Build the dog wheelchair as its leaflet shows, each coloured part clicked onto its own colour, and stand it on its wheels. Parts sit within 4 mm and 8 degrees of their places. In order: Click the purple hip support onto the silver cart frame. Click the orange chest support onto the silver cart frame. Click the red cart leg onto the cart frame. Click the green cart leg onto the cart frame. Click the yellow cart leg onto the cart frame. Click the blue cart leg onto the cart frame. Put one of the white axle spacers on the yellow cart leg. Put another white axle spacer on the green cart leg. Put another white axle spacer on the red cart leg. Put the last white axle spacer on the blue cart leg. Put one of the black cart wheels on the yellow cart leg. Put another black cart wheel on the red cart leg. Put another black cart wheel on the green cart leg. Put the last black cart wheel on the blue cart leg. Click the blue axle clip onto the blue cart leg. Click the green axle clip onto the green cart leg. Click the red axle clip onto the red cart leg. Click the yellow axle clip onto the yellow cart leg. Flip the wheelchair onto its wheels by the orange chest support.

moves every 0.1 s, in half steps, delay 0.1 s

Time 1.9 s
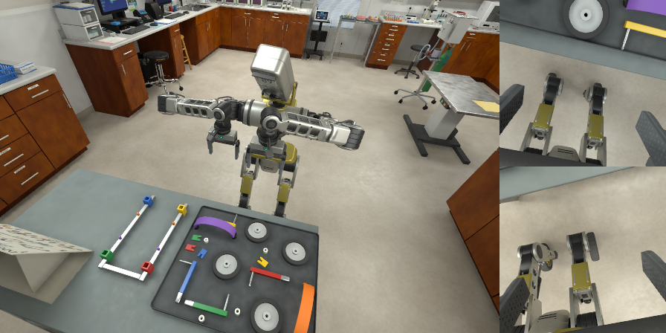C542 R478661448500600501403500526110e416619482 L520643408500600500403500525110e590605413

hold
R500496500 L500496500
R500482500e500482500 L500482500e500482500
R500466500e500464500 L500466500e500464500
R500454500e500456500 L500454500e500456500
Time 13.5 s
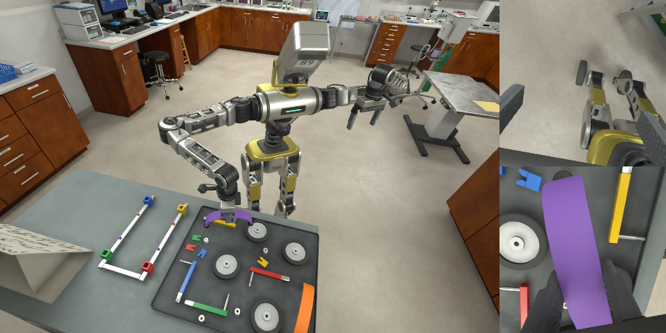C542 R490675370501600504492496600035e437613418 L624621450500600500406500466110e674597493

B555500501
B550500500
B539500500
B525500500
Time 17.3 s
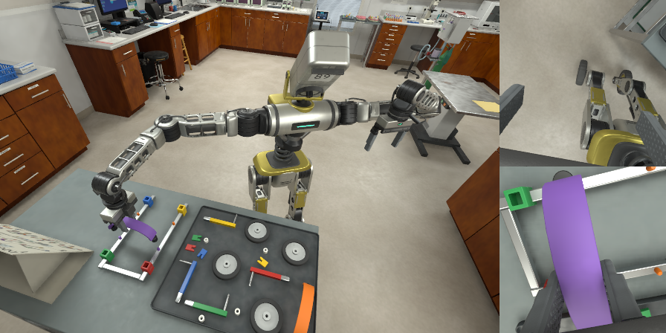C542 R400679367500600500526500597035e429616432 L628621420500600500403500475110e681597458

R501500498
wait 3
R503512499
R503524499
R503540499
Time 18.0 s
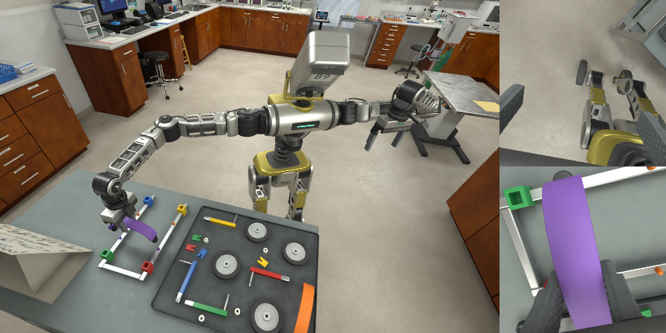C542 R400681367500600500526500597035e429616432 L628621420500600500403500475110e681597458

R501548498
R501544498
R500532500
R500520500
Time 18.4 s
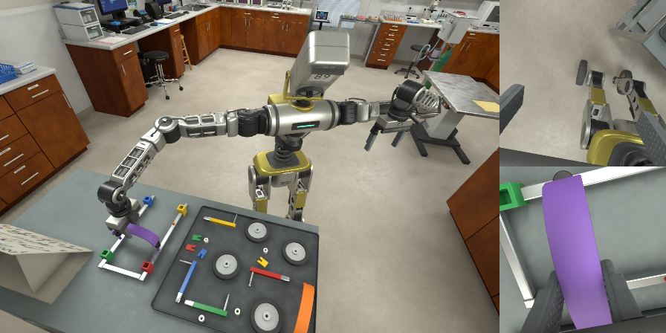C542 R400690366500600500526500597035e430616429 L628621420500600500403500475110e681597458

R500514500
R500512500
R500512500
hold
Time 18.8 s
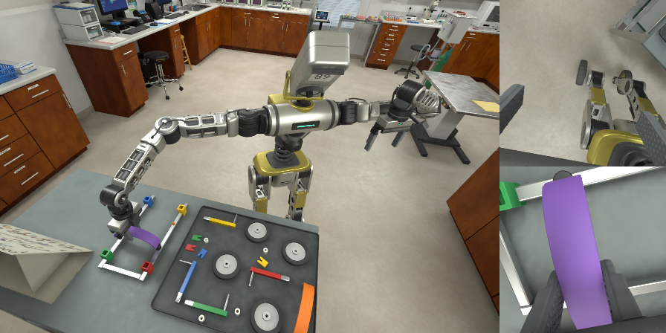C542 R400692366500600500526500597035e430616429 L628621420500600500403500475110e681597458

hold
hold
R500508500
R500502500
R497502501
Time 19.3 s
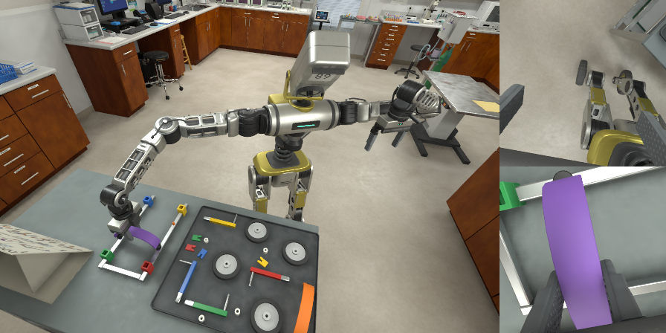C542 R400692366500600500526500597035e430616429 L628621420500600500403500475110e682597458

R494502501
R496502500
R498500496
R503498495
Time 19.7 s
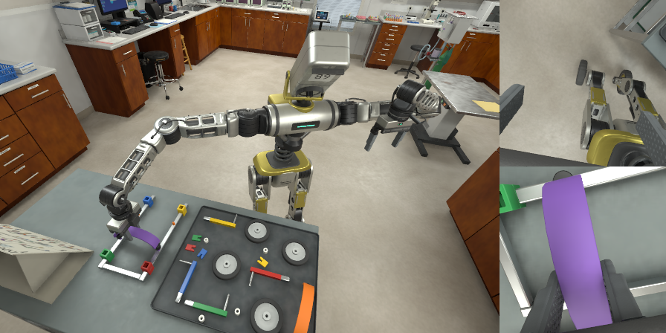C542 R400693366500600500526500597035e430616428 L628621420500600500403500475110e681597458

R505498496
R504500498
R506500499
R506500502
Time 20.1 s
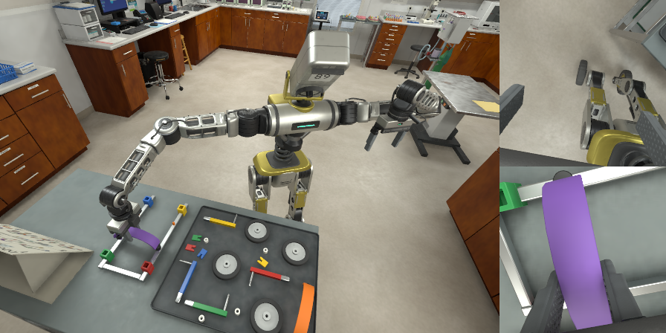C542 R400692366500600500526500597035e430616428 L628621420500600500403500475110e681597458

R505500503
R501500506
R501500506
R498500506
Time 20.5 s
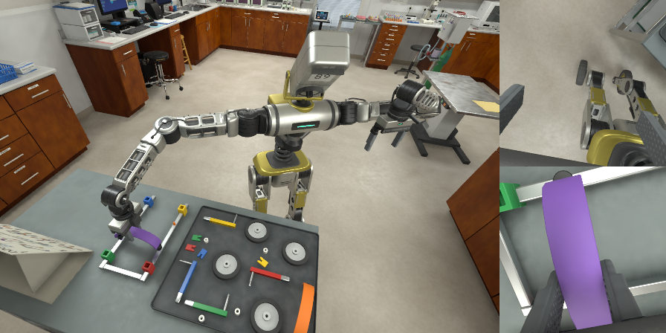C542 R401692366500600500526500597035e430616430 L628621420500600500403500475110e681597458

R497500505
R493502503
hold
R495502497
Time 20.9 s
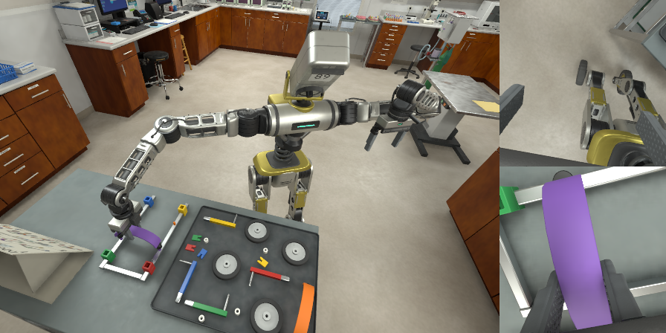C542 R400692367500600500526500597035e430616429 L628621420500600500403500475110e682597458

hold
R499502497
R502502497
R504506498
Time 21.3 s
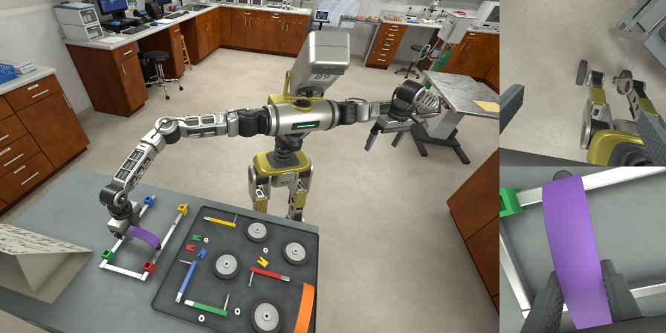C542 R400692367500600500526500597035e430616429 L628621420500600500403500475110e681597458

R504512498
R501512498
hold
hold
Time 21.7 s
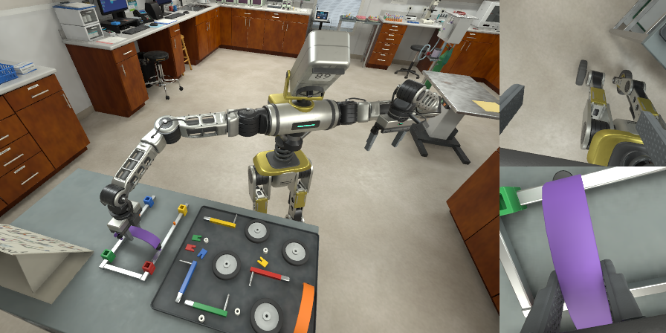C542 R400692366500600500526500597035e430616428 L629621420500600500403500475110e681597458

R501508498
R500502500
R496502500
R492502502
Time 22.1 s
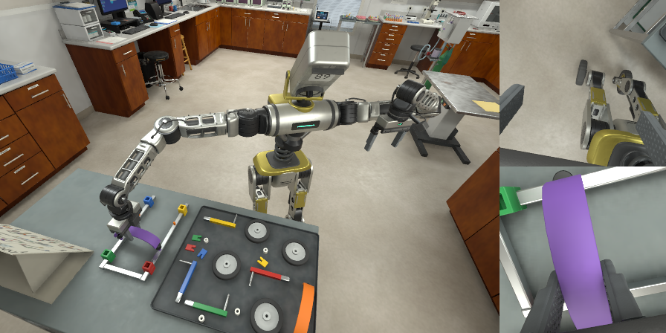C542 R400692366500600500526500597035e430616429 L628621420500600500403500475110e681597458

R493502500
R495502497
R500502493
R503502492
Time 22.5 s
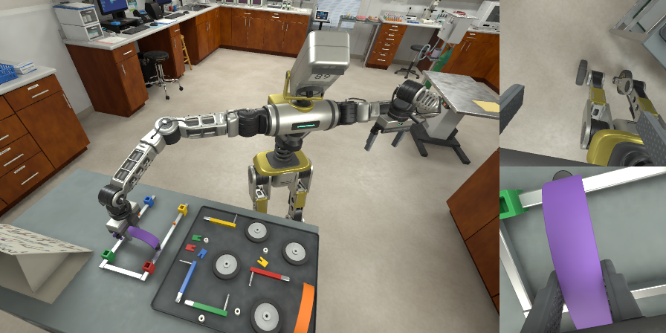C542 R399692366500600500526500597035e430616427 L628621420500600500403500475110e681597458

R505502492
R508502495
R508502498
R507502500
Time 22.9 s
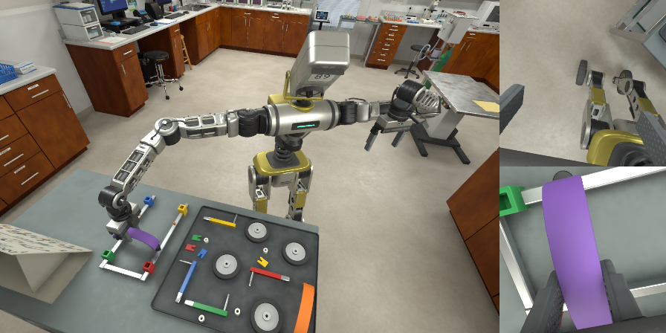C542 R400692365500600500526500597035e430616427 L628621420500600500403500475110e681597458

R508502503
R507502504
R505502508
R503502507
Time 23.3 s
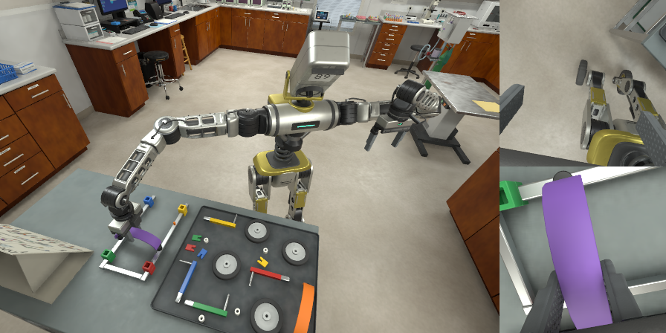C542 R401692365500600500526500597035e430616429 L628621420500600500403500475110e681597458

R500502507
R497502508
R495502508
R495502508
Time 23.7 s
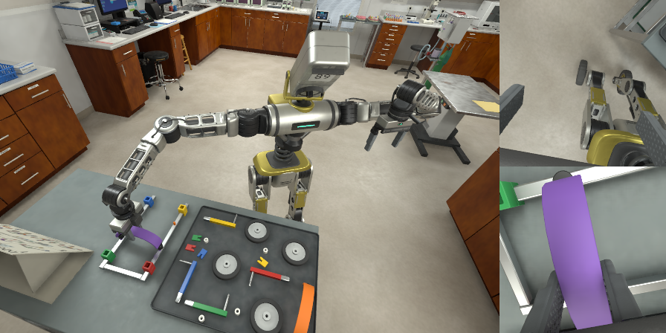C542 R402692367500600500526500597036e429616430 L628621420500600500403500475110e682597458

R492502505
R492502502
R491502499
R492502497
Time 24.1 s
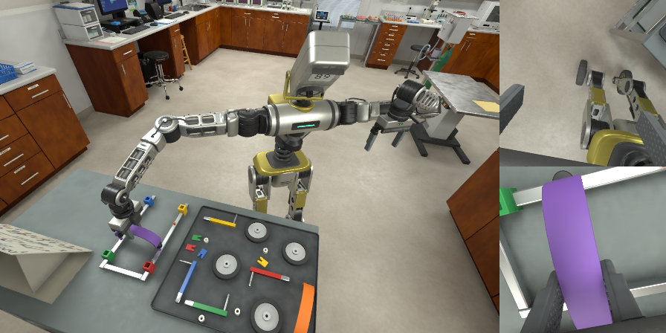C542 R400692368500600500526500597036e429616430 L628621420500600500403500475110e682597458

R494502494
R495502492
R503502492
R508502495
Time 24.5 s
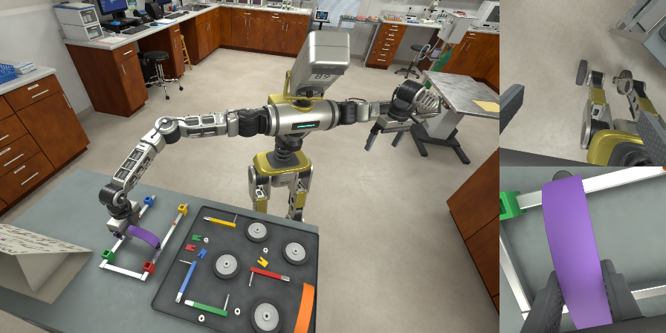C542 R399692367500600500526500597036e430616429 L628621420500600500403500475110e681597458

R508506498
R504510498
R501512498
hold
